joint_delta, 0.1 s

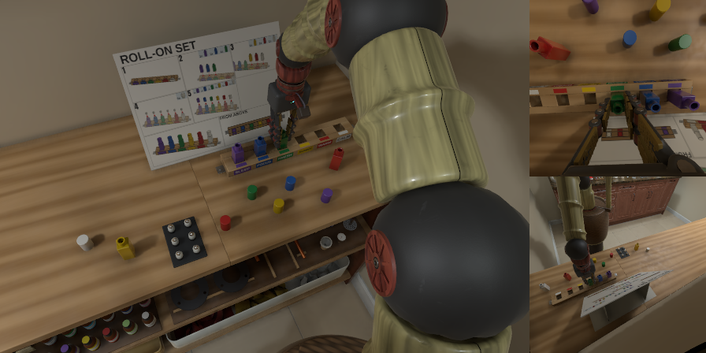R joints -26 38 28 69 1 45 -18, 650 300 65, 0 1 -100, -68 73 1, 25. Torso joints 302. Base. Camera 11 172 796, 55 14 -82, 33 -94 6

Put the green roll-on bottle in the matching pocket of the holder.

R500500501501499499501513 B500500500
